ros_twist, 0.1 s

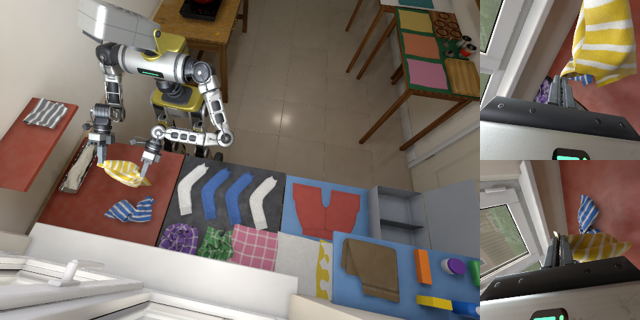R 496 -113 1067, 80 7 -60, -59 -10 -80, 4. L 494 53 1008, 80 -21 -56, -60 -31 -74, 2. Base. Camera 779 552 1980, -43 -9 -90, -24 97 2

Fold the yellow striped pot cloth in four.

right_twist: {linear: {x: 0.028, y: -0.024, z: -0.054}, angular: {x: 0.14, y: 0.11, z: -0.04}}
right_gripper: {position: 0.006}
left_twist: {linear: {x: 0.028, y: 0.007, z: 0.041}, angular: {x: 0.50, y: 0.09, z: -0.07}}
left_gripper: {position: 0.000}
cmd_vel: {linear: {x: 0.000, y: 0.000}, angular: {z: 0.00}}
